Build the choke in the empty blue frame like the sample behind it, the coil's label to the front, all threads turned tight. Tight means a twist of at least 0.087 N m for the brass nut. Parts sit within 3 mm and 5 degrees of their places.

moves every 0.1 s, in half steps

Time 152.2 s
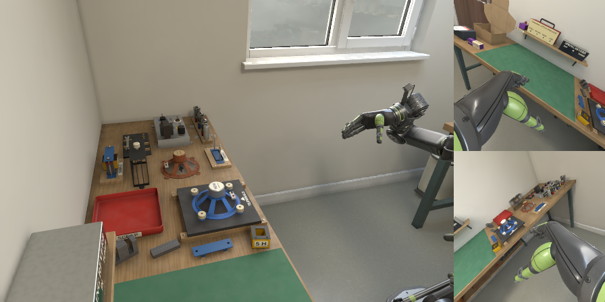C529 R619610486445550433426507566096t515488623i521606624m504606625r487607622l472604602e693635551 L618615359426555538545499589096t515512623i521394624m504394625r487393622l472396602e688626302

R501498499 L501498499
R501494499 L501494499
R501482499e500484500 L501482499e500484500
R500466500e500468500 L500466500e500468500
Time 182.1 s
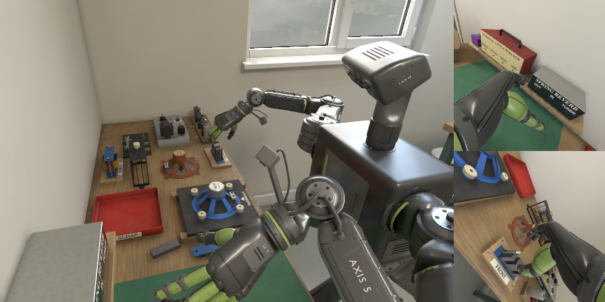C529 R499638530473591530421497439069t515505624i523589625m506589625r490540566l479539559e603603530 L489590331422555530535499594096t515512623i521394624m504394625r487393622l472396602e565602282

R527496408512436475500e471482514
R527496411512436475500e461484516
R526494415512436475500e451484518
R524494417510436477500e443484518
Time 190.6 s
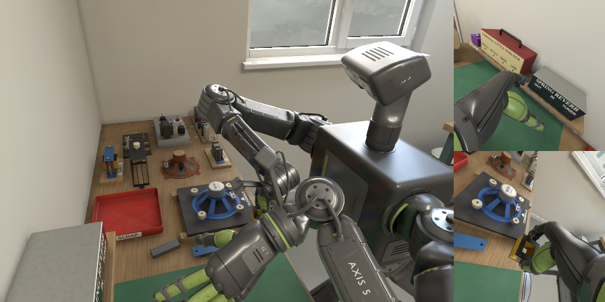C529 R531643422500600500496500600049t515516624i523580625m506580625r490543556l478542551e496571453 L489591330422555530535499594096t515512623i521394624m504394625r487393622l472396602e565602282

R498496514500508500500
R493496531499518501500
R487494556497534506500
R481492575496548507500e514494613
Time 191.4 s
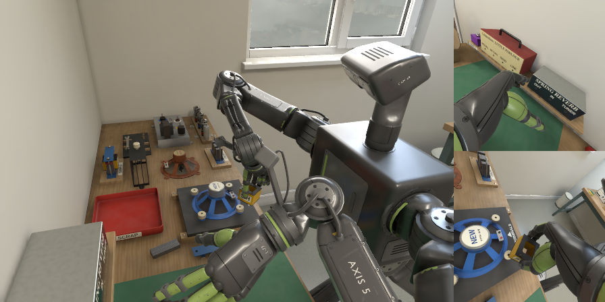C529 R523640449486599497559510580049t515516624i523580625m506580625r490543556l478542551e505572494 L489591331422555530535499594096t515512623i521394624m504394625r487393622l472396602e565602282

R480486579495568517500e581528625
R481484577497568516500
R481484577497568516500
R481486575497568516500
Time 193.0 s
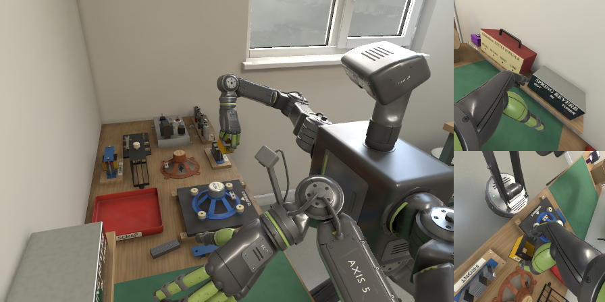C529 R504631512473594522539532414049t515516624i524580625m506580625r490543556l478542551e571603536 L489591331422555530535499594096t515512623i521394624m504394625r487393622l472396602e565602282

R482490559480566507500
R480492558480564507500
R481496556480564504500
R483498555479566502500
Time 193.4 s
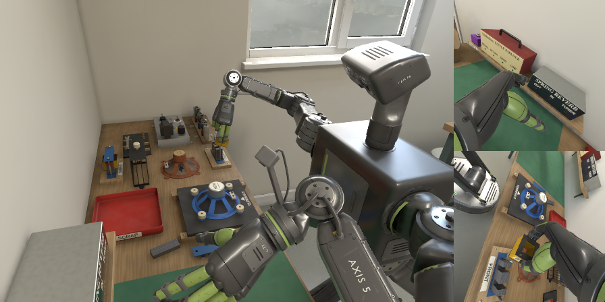C529 R500631527481597518484515402049t515516624i524580625m506580625r490543556l478542551e577604536 L489591331422555530535499594096t515512623i521394624m504394625r487393622l472396602e565602282

R484500553480566501500e518510498
R484500550480566498500e510512498
R484504548481566497500
R484508545483566495500
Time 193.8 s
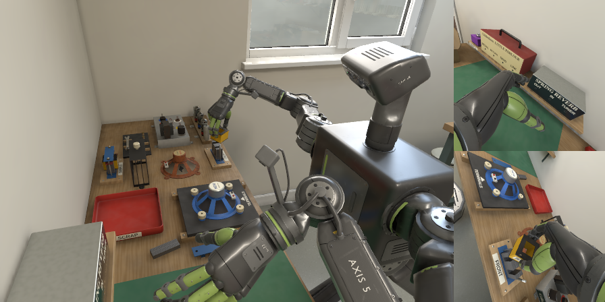C529 R497632537490599511444503418049t515516624i524580625m506580625r490543556l478542551e581606536 L489590331422555530535499594096t515512623i521394624m504394625r487393622l472396602e565602282

R486514542484566494500
R488518537484566494500
R490524529487560494500
R492526520491552495500
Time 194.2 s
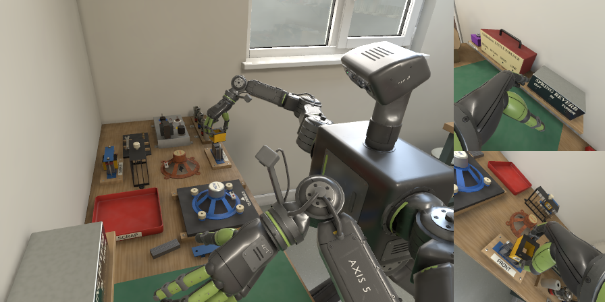C529 R494638545499600501409499458049t515516624i524580625m506580625r490543556l478542551e584605535 L489591331422555530535499594096t515512623i521394624m504394625r487393622l472396602e565602282

R498522509497538497500
R500514500499524499500e514506496
R500506497
hold
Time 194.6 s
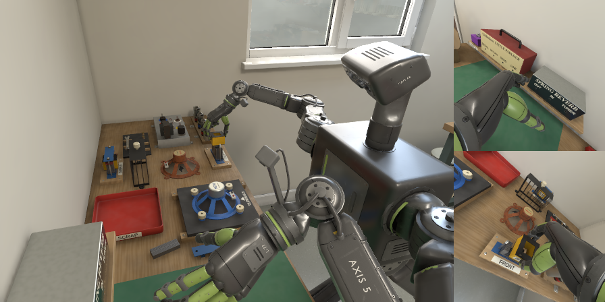C529 R494641546500600499404500472049t515516624i524580625m506580625r490543556l478542551e587606535 L489591331422555530535499594096t515512623i521394624m504394625r487393622l472396602e565602282

R500496497501500501500
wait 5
R500496497
hold
hold
R500498497
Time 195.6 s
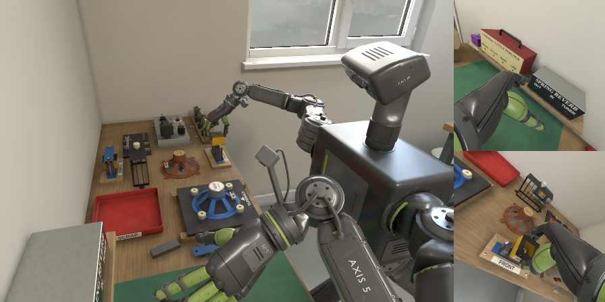C529 R494641546499600500404499472049t515516624i524580625m506580625r490543556l478542551e587606535 L489591331422555530535499594096t515512623i521394624m504394625r487393622l472396602e565602282

R500502497500500497500
R500504497
R500504497
R500504497
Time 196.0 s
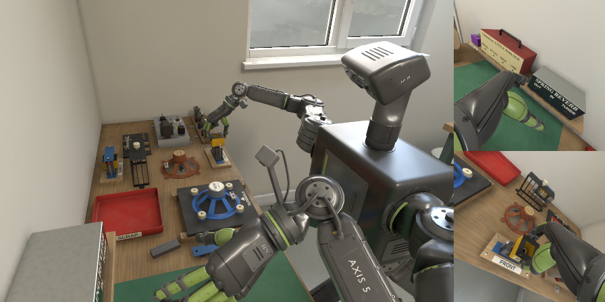C529 R494643546501600500404501472049t515516624i524580625m506580625r490543556l478542551e587606535 L489591331422555530535499594096t515512623i521394624m504394625r487393622l472396602e565602282

R500504497
R501502499
R501502499
R500504497
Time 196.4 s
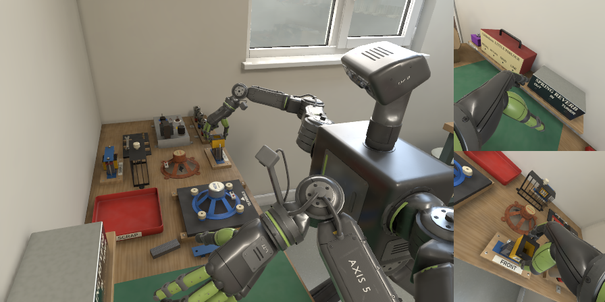C529 R494645546501600500404501472049t515516624i524580625m506580625r490543556l478542551e587606535 L489591331422555530535499594096t515512623i521394624m504394625r487393622l472396602e565602282

R500504497
hold
hold
hold
R500504497
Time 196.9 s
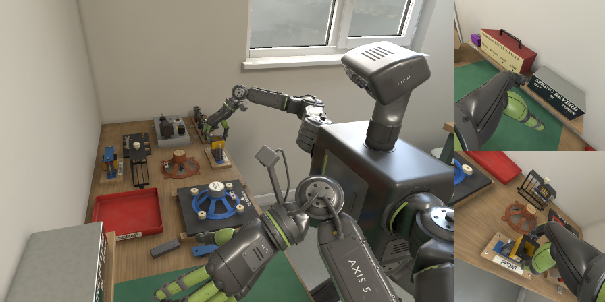C529 R494646546501600500404501472049t515516624i524580625m506580625r490543556l478542551e587606535 L489591331422555530535499594096t515512623i521394624m504394625r487393622l472396602e565602282

R500514497
R501526499
R501534499
R500530497
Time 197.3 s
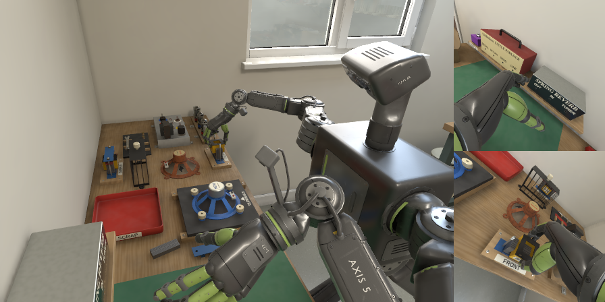C529 R494652546501600500404501472049t515515624i524580625m506580625r490543556l478542551e588607534 L489591331422555530535499594096t515512623i521394624m504394625r487393622l472396602e565602282

R500520497
R500508497
hold
hold
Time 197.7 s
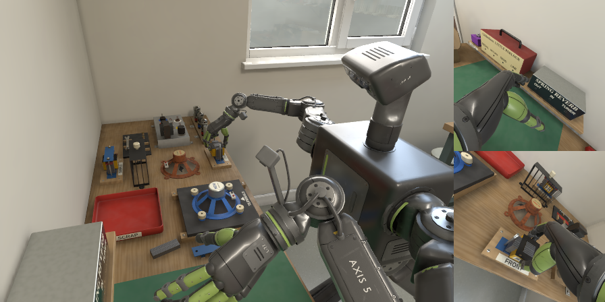C529 R494655546500600500404500472049t515515624i523579625m506580625r490543556l478542551e588607534 L489591331422555530535499594096t515512623i521394624m504394625r487393622l472396602e565602282

hold
R500500500t502517497i499491499m500492498
Rt500501500i500500501m500499500
Rt500498500i500502500m500502500
R500500497t500497500i500504500m500504500
Rt500490499i500510499m500510500r500499502l500499501
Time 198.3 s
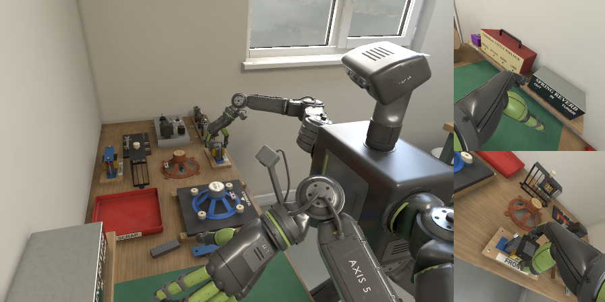C529 R494655546501600500404500472055t515512624i524582626m506582625r490543556l478542551e588607534 L489591331422555530535499594096t515512623i521394624m504394625r487393622l472396602e565602282

Rt500490500i500508500r500497503l501497503
Rt500494500i500503500m500503500r500498506l500499504
Rt499500500r500499504l500499503
R501492499t500502500i500498500r500500503l500500506
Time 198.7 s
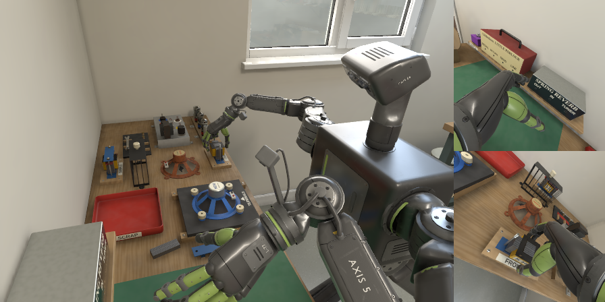C529 R494655546501600500404501472069t515504624i524588625m506588625r490540561l478540554e588607534 L489591331422555530535499594096t515512623i521394624m504394625r487393622l472396602e565602282

R501482499t500502500r500500502
R500464497r500500502
R500440497504500504500r500500502l501500501e503498500
R501434496513500512500r500500502e521502495
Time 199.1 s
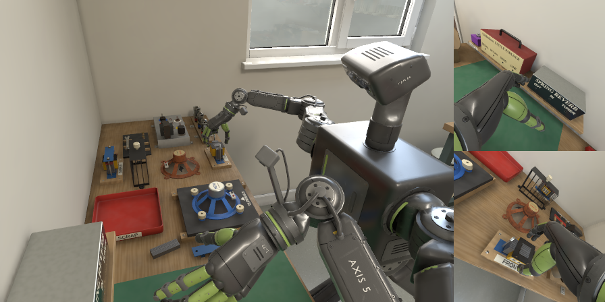C529 R494647546499600501404500472067t515506624i524587625m506588625r490540563l478539559e588607534 L489591331422555530535499594096t515512623i521394624m504394625r487393622l472396602e565602282

R504444496527500524500r500500502e540508488
R505458494534500531500r500500502e554516482
R505464491534500531500e550520481
R504472493528500526500
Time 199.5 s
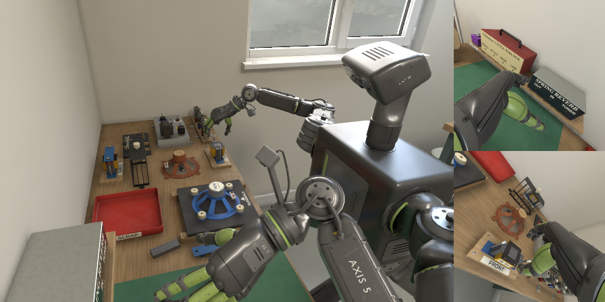C529 R494637546480595523405487471067t515506624i524587625m506588625r490540566l479539559e598609531 L489591331422555530535499594096t515512623i521394624m504394625r487393622l472396602e565602282

R501480496519500517500
R500488497512500511500
hold
hold
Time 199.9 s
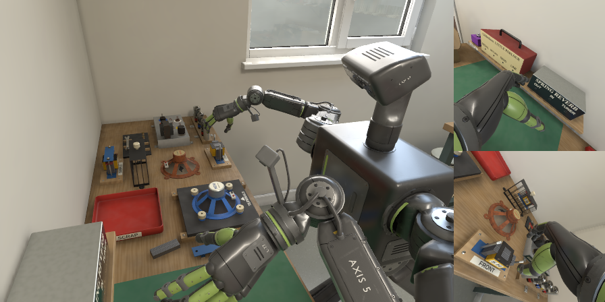C529 R494634546471590533407481469067t515506624i524587625m506588625r490540566l479539559e602611529 L489590331422555530535499594096t515512623i521394624m504394625r487393622l472396602e565602282

hold
Ri500501500m500499500
Rt500496501i498506501m499487496
Rt500489500i495512500m499467481
Rt500485499i494515498m499461463
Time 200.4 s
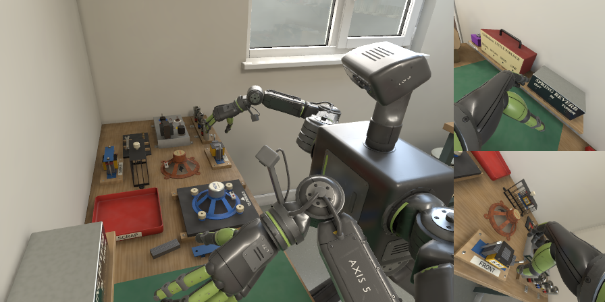C529 R494635546471590532407481469067t515501625i521594626m506572619r490540566l479539559e602611529 L489591331422555530535499594096t515512623i521394624m504394625r487393622l472396602e565602282

Rt500487498i494511497m500472459
Rm500490472
Rm501497489
Ri499501500m501499494
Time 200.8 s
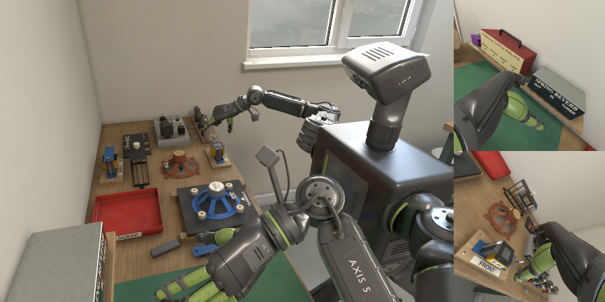C529 R494635546471590532407481469071t515489623i516605623m505545579r490540566l479539559e602611529 L489591331422555530535499594096t515512623i521394624m504394625r487393622l472396602e565602282

Rt500499500
hold
hold
hold
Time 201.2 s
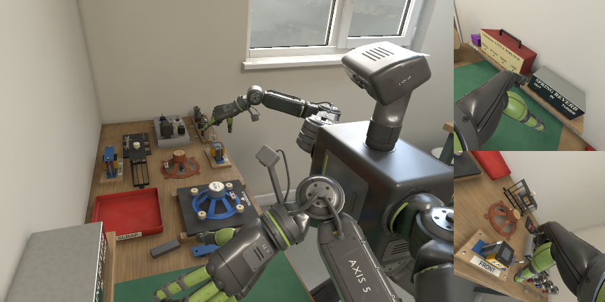C529 R494635546471590532407481469072t515488623i515606623m506544575r490540566l479539559e602611529 L489591331422555530535499594096t515512623i521394624m504394625r487393622l472396602e565602282

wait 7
R500492497
R500484497
R500480497
R500478497
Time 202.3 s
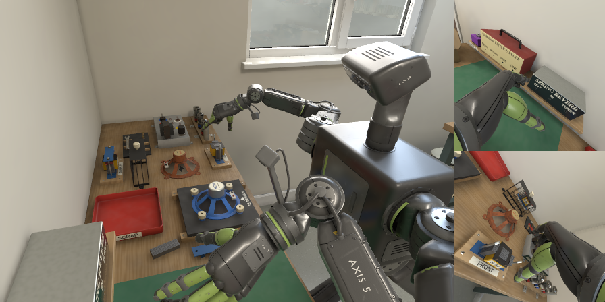C529 R494633546471590533407481469072t515488623i515606624m506544575r490540566l479539559e602610529 L489590331422555530535499594096t515512623i521394624m504394625r487393622l472396602e565602282

R499478499
R499480499
R500482497
R500484497
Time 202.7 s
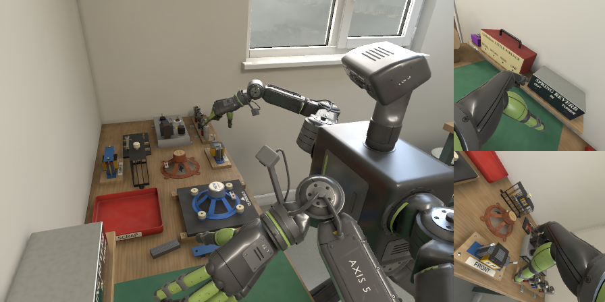C529 R494628546471590532407481470072t515488623i515606624m506544575r490540566l479539559e601609530 L489591331422555530535499594096t515512623i521394624m504394625r487393622l472396602e565602282

R500490497
hold
hold
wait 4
B500496500
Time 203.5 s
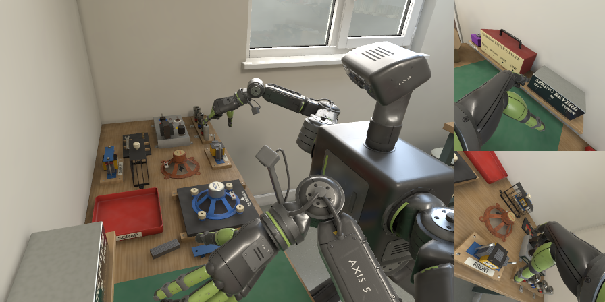C529 R494627546471590532407481469072t515488623i515606624m506544575r490540566l479539559e601609530 L489591331422555530535499594096t515512623i521394624m504394625r487393622l472396602e565602282

B501488500
B502476500
B503465500
B503456500
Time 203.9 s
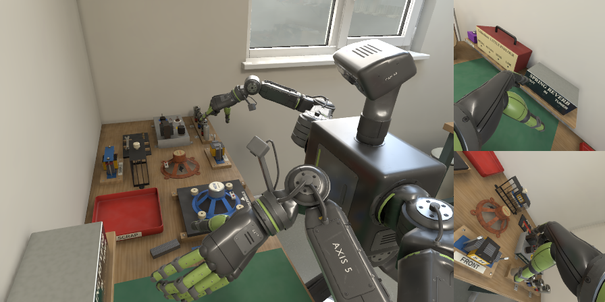C529 R490627556471590533407481469072t515488623i515606624m506544575r490540566l479539559e597609539 L485591341422555530535499594096t515512623i521394624m504394625r487393622l472396602e561602291

R496504507 B504450500
B505445500
B505443500
B504444500
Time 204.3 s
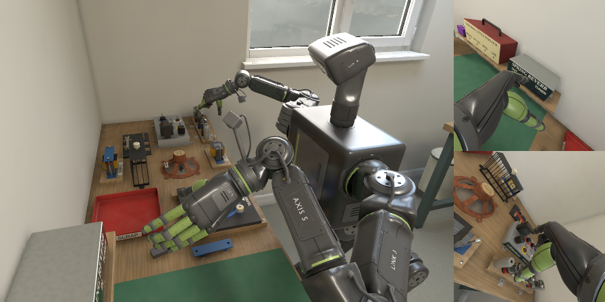C529 R482627576471590532407481469072t515488623i515606624m506544575r490540566l479539559e589609561 L477590362422555530535499594096t515512623i521394624m504394625r487393622l472396602e553602313

B504446499
B504451499
B503458500
B503466500
